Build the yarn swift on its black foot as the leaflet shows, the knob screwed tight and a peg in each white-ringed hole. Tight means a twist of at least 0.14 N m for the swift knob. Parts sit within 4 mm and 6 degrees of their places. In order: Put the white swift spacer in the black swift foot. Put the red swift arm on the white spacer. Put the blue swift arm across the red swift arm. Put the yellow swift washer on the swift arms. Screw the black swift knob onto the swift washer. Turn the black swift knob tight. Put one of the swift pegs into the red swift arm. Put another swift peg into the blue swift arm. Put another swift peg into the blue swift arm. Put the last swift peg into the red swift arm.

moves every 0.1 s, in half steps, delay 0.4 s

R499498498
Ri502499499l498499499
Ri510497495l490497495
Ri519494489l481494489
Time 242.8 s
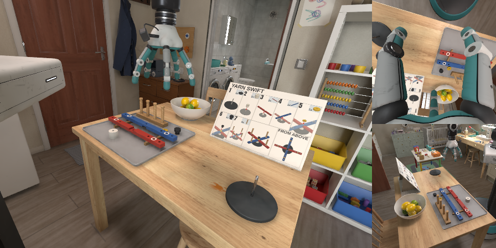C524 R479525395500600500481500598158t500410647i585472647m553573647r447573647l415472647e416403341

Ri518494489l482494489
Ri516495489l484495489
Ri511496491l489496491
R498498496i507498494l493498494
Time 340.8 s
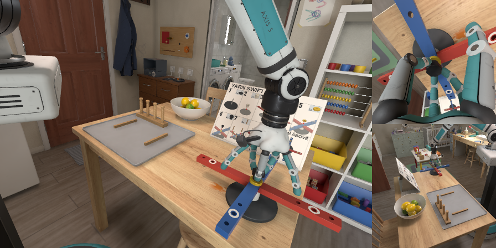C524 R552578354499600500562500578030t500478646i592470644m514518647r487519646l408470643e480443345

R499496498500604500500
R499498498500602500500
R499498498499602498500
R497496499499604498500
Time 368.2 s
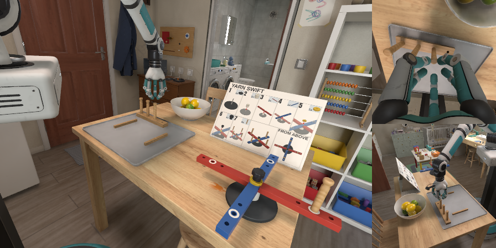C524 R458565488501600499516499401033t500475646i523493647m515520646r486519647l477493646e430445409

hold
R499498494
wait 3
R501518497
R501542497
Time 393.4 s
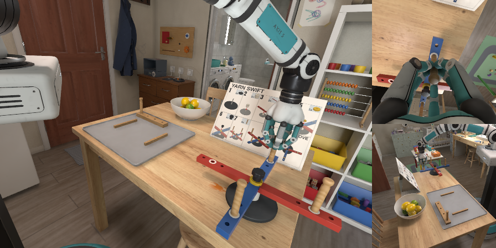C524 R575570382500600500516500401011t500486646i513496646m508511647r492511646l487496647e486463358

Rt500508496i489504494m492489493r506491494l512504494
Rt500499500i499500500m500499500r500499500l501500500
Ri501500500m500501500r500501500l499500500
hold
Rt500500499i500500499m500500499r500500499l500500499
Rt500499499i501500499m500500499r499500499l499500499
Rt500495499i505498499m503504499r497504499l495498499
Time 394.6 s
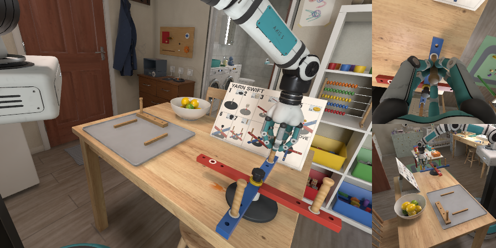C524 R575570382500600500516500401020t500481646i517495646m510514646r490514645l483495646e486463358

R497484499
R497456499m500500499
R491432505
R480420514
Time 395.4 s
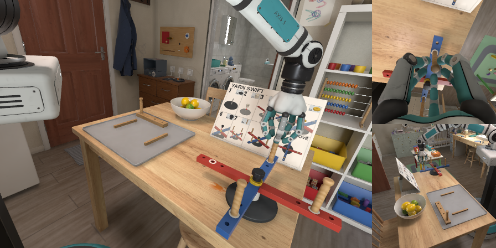C524 R573558383500600500516500401033t500475647i523492647m514520646r486520646l477492647e483454358

R415502572
R415502572
R417500571
R419500570
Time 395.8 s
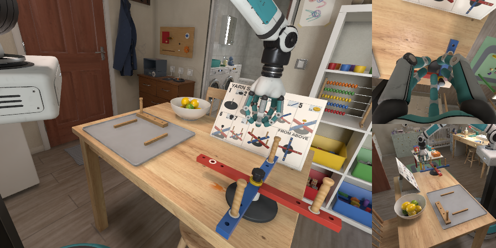C524 R557554398500600500516500401033t500475647i523492647m514520646r486520646l477492647e474442364

R419502570
R417502571
R417500571
R416502569
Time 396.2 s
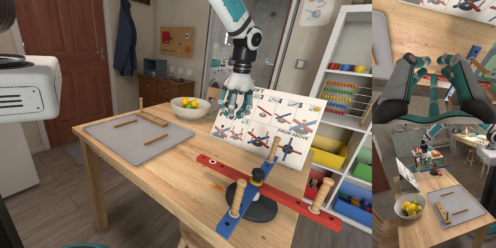C524 R539555414501600500516500401033t500475647i523492647m514520646r486520646l477492647e465435371

R419502570
R419502570
R418502568
R419500570
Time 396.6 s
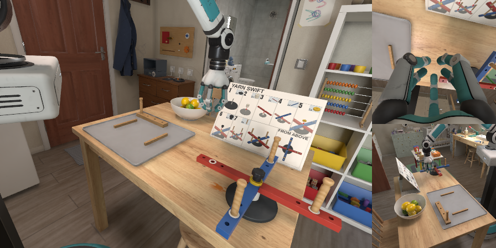C524 R521556430500600500516500401033t500475647i523492647m514520646r486520646l477492647e457431378

R419500570
R418502568
R418502568
R417500571
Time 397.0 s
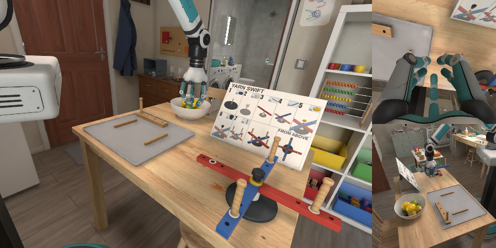C524 R503556446500600500516500401033t500475647i523492647m514520646r486520646l477492647e449431386

R417500571
R419502570
R419500570
R418502568
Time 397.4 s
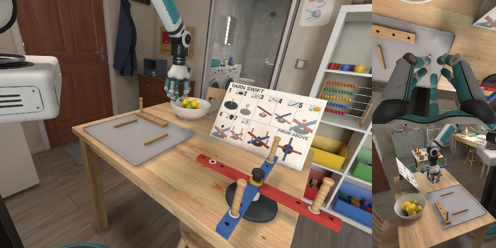C524 R484557462500600500516500401033t500475647i523492647m514520646r486520646l477492647e441432394

R419500570
R419502570
R418502568500500500500
R418500568
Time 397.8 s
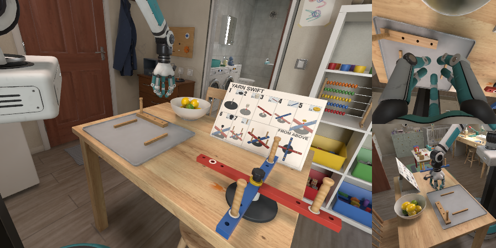C524 R466558478500600500516500401033t500475647i523492647m514520646r486520646l477492647e433436402

R421504569
R423512566
R439520551
R464526527
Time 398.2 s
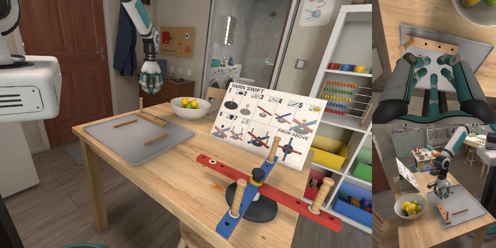C524 R448559494501600499516499401033t500475647i523492647m514520646r486520646l477492647e424444410

R487522509
R496508502
hold
hold
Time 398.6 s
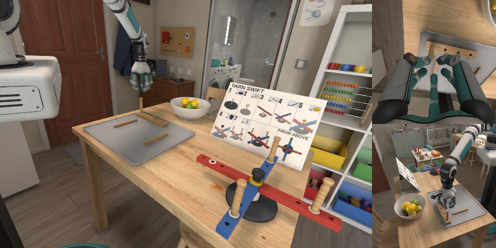C524 R435563506501600499516499401033t500475647i523492647m514520646r486520646l477492647e419454416

hold
hold
R500498496
R501496493
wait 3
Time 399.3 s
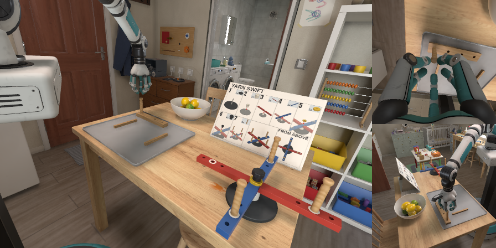C524 R435565507500600500516500401033t500475647i523492647m514520646r486520646l477492647e418455417

R499520498
R500544500
R500562500
R500568500
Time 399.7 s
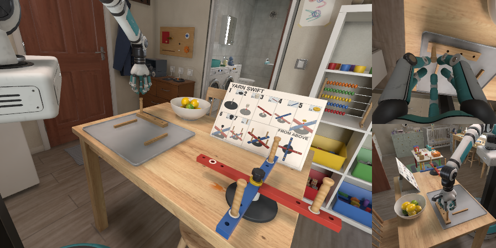C524 R435564506500600500516500401033t500475647i523492647m514520646r486520646l477492647e418455416

R499556498
R498534496
R498512496
hold
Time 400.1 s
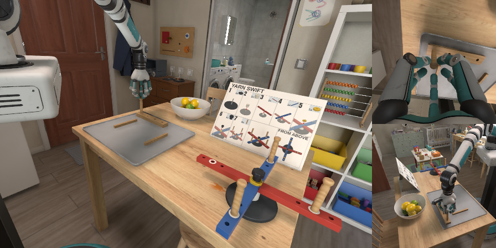C524 R435575507500600499516499401033t500475647i523492647m514520646r486520646l477492647e419464419

hold
hold
Rt500502500i498501500m500499500r501499500l502501500
Rt500505500i495502500m498497500r503496500l505502500
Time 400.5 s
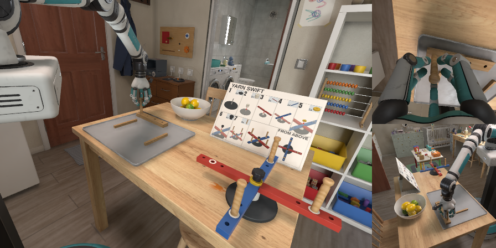C524 R435582506500600499516499401033t500475647i523492647m514520646r486520646l477492647e419467420

Rt500505500i495502500l505502500
Rt500505500i494502500m497497500r503496500l506502500
Rt500505500i494502500m497496500r503496500l506502500
Rt500505500i494502499r503496500l506502499
Rt500505500i494502499m497496500r503496500l506502499
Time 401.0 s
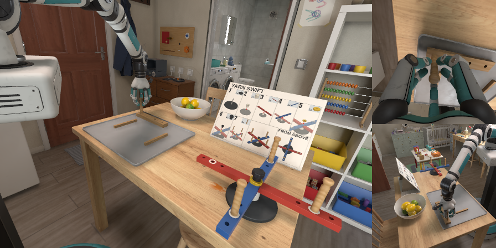C524 R435582507500600500516500401026t500480647i520493647m513518646r488517647l480493647e419467420

Rt500506500i496501500m497496500r503496500l506502500
Rt500501499i499500499m497496500r500500499l501500499
Rt500504498i494502497m498496498r503495497l506502497
Rt500510494i485505491m493490492r509488492l514505491
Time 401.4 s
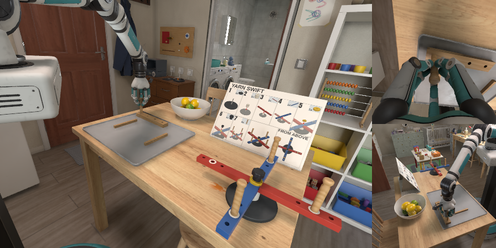C524 R435582507500600500516500401016t500485647i514495647m510514647r491513647l486495647e419467420

Rt500516491i478507486m488484487r513482487l522507486
Rt500517490i476508484m487482486r514481485l523507484
Rt500516490i477507484
hold
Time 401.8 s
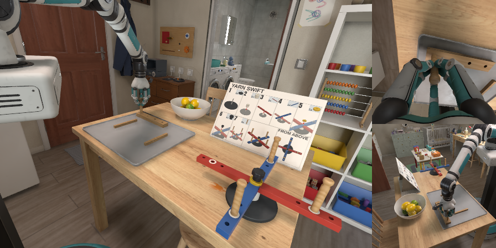C524 R435582506500600500516500401013t500487647i513496647m509512647r491512647l487496647e419467420

Rr513481485
hold
R501494497
R501482497
R500464496
R508444485
R520434468
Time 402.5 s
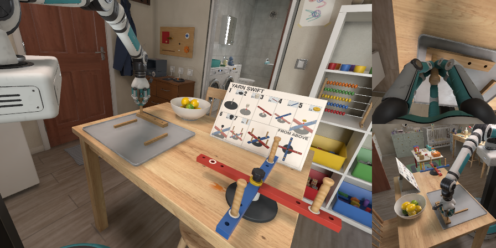C524 R435582506500600500516500401011t500488646i513496647m509512646r492512646l488496647e419466420

R537450441
R552472420
R559484412
R558488410
